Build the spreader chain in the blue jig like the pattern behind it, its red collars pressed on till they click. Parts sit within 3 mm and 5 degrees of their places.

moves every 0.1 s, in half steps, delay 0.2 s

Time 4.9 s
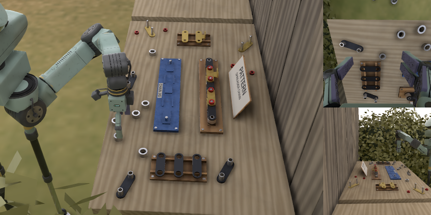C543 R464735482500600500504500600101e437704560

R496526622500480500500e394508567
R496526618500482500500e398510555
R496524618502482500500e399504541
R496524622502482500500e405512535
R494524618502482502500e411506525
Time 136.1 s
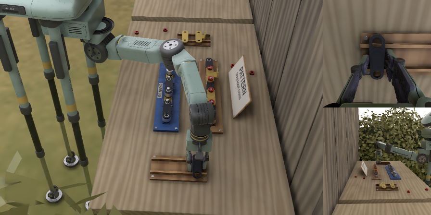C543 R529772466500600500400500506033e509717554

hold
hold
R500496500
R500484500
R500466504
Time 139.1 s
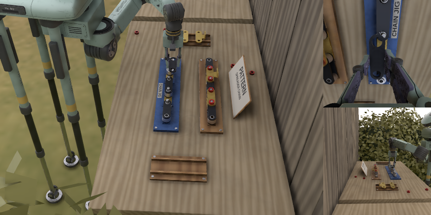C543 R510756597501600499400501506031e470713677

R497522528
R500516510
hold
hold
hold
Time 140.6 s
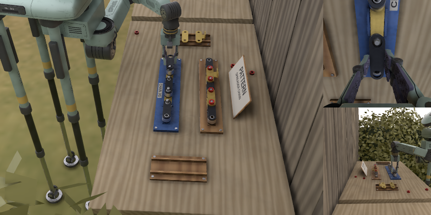C543 R507764610500600500400500506031e456718683

R500510500
R500510500
R500508500
hold
hold
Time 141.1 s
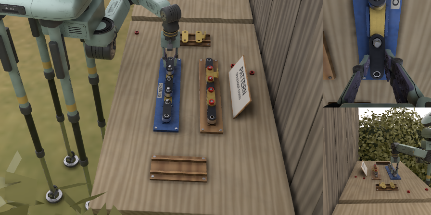C543 R507767610500600500400500506031e456719683

R500500500
hold
hold
hold
R500500500500500500511
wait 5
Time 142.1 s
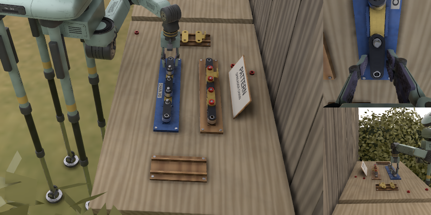C543 R507767610500600500400500506042e456719683

R500494500
R500482500
R500464502
R504438508e490458492
R517434527500500500522e474442491
R538456563e468470499
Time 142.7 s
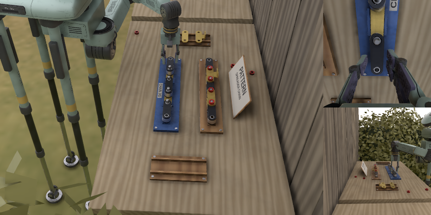C543 R508761611500600500400500506042e456717683

R555484590e478508507
R563498600e478498503
R563500602e482484499
R563500604e494496500
R563502602e508510502
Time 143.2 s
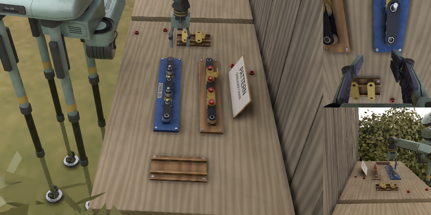C543 R520753631499600499400500506064e449711683

R563504602
R563502602
R563504602
R559514596
R551532580
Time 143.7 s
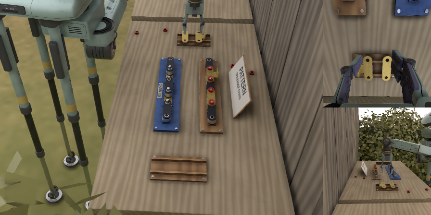C543 R537753659500600499400500506064e452712683

R538544559
R521544531
R508534510
R500518500
hold
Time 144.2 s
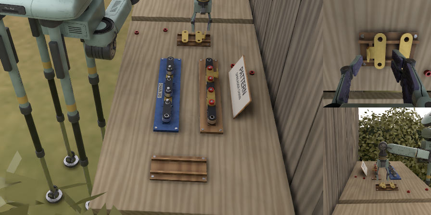C543 R547762675500600499400500506064e459718682

hold
R502500500
R502504500
R502514500
R502524500
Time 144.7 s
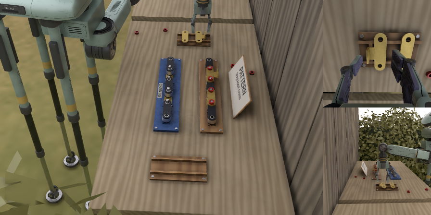C543 R547763675500600500400500506064e459719682

R500534500
R498538500
R500530500
R500516500500500500473
hold
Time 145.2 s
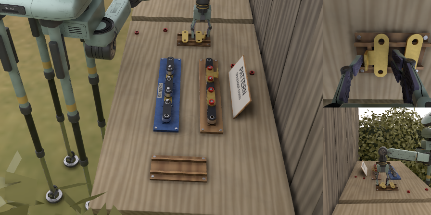C543 R547771675500600500400500506064e458722683

R500502500
hold
R500500500
hold
hold
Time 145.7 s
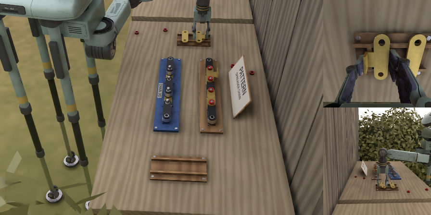C543 R548772675500600500400500506050e458723683

hold
R500494500
R500480500
R498460494
R491438480
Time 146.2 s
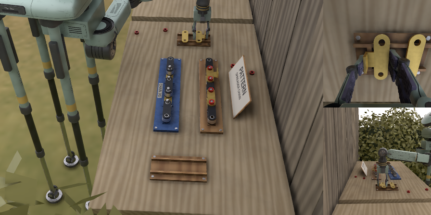C543 R548772675500600500400500506049e458723683

R481430459
R466442429
R457466407
R453486397
R451496394
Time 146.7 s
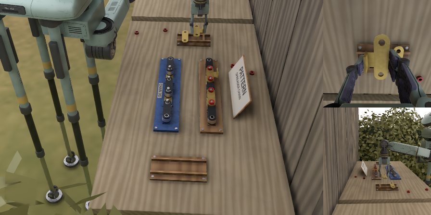C543 R542757663501600500400501506049e456715682

R451500394
R451500392
R453500393
R451498394
R451498392
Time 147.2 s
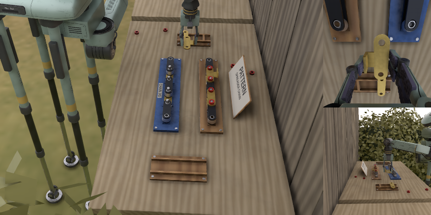C543 R529756634501600501400500506049e453711682

R453500393
R451500394e535468477
R453502395
R457506407e557500476
R468512427e557520482
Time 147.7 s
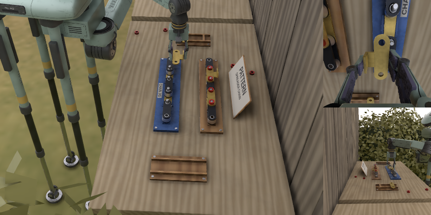C543 R515756605500600501400500506049e460704678

R483522457
R491522478
hold
R500502500
hold
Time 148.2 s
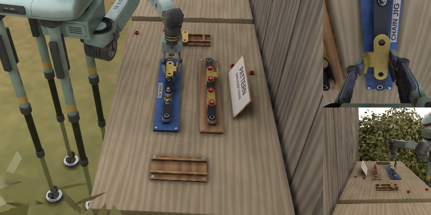C543 R509760591500600500400500506049e471705673

hold
R500500500
R500506500
R498510500
R498510500
R500510500
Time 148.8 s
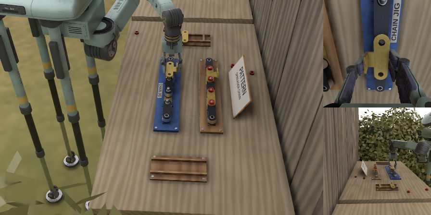C543 R509761591500600500400500506049e471706673

R500510500
R500510500
R500508500
R500508500
R500510500
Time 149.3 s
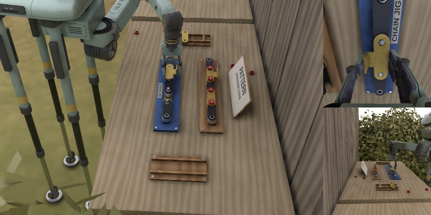C543 R509764591500600500400500506049e471707674

R500508500
R500504500
hold
hold
R500500500
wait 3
R500500500500500500511
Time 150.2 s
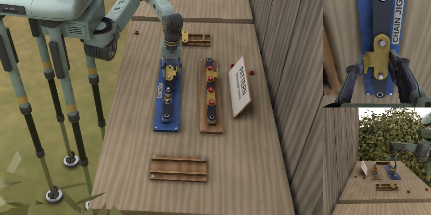C543 R509766591500600500400500506049e472708674

hold
hold
hold
R500496500
R500484500
R500466502
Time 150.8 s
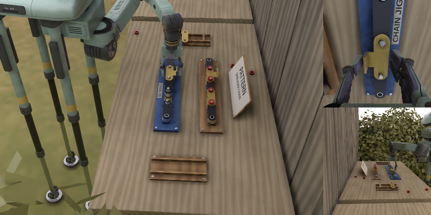C543 R509766591500600500400500506060e472708674

R500438504
R505424516500500500486
R514442558
R523472599
R528490619
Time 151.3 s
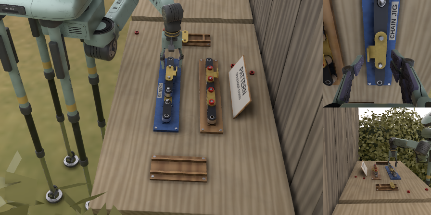C543 R509756592500600500400500506060e469704673

R528498621e425516528
R526502621e423498518
R526502621e440506514
R526502621502498500500e444494508
R528502619e454490503
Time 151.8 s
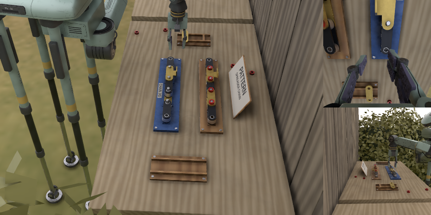C543 R516750623500600499400500506046e450709682

R528500621e470502503
R528506621
R526520617e486504502
R524534611e488494500
R519556585e494512504
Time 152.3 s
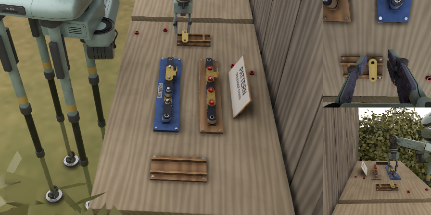C543 R523750656500600499400500505046e440711684

R514570558e498530508
R509564530
R502542510
R500520500
hold
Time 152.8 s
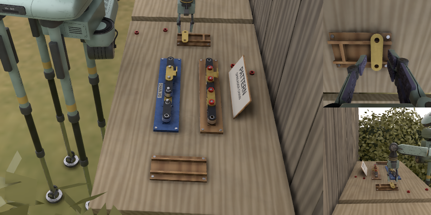C543 R528764676500600499400500505046e439716685

R500502500
hold
hold
R500502500
R500512500
R500522500500502500500
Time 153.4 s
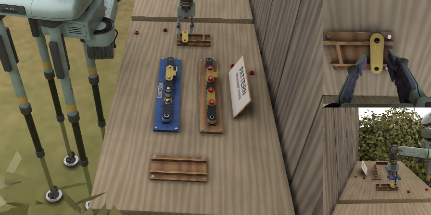C543 R528767676500600500400500505046e438717686

R500524500
R500520500500500500473
R500512500
hold
hold
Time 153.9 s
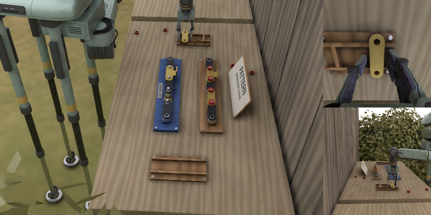C543 R528772676500600500400500506046e438719686

hold
hold
hold
hold
R500498500
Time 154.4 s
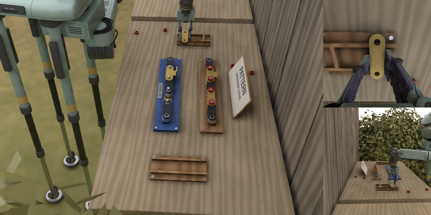C543 R528772676500600500400500506032e438719686

R500484500
R500464496
R497442478
R493428456
R486436424
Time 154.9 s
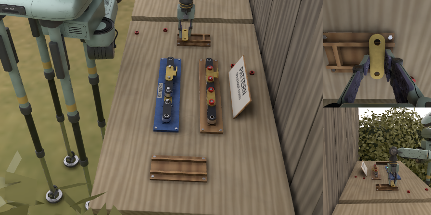C543 R528768676500600500400500506031e438718686

R479458399
R478480387
R478494383
R478500381
R478500379
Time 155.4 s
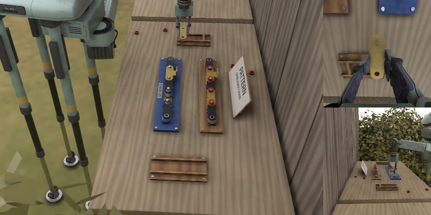C543 R523755654500600501400500506031e439708683

R476500377e537468483
R476500381e554488486
R478500379e572502486
R478500381e577496478
R478500379e591502471
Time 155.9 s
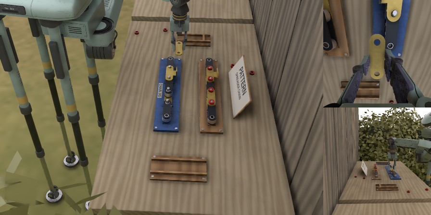C543 R517755621500600501400500506031e449702680

R478500377e599502461
R478500377e608506449
R478500381e612512438
R476500379e608506425
R478502381e601504413
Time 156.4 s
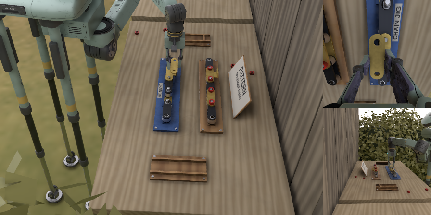C543 R511755587500600501400500506031e475702670

R481506393e589510413
R483512408e568502422
R488522440
R495528470
R500518490
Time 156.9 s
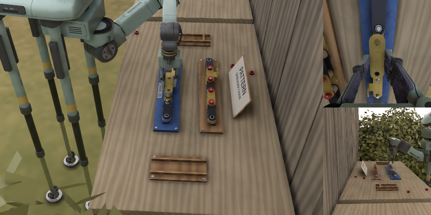C543 R505756557500600501400500506031e501703647

hold
hold
hold
R500502502
R500506502
R500510500
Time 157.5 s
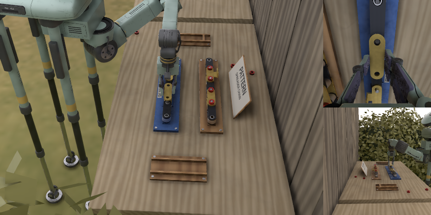C543 R504760553500600500400500506031e503703644

R500510500
R500510500
R500510500
R500510502
R500510502
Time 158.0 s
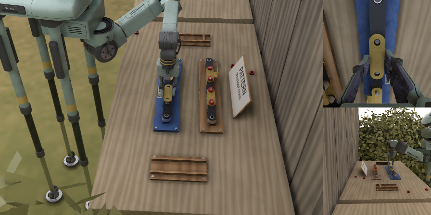C543 R504762554500600500400500506031e503704644

R500510500
R500510500
R500506500
R500502500
hold
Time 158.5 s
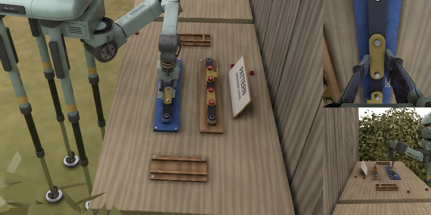C543 R504765554500600500400500506031e504706644

hold
R500502500500500500511
hold
hold
hold
hold
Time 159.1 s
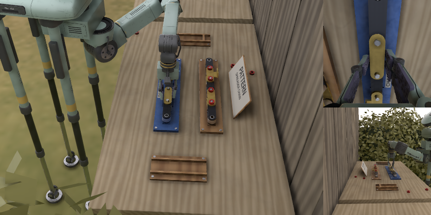C543 R504766554500600500400500506039e504706644

hold
R500492500
R500478500
R502454502
R508428504
R522414511500504500495
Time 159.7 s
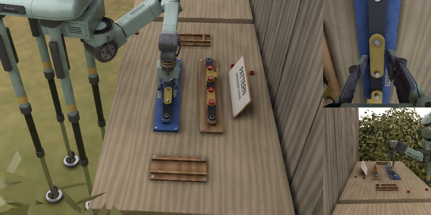C543 R504764554500600500400500506042e503705644

R545412525500508500500
R569426536500516500500
R589448545502524500500
R600472551502528500500
R604490555500532500500
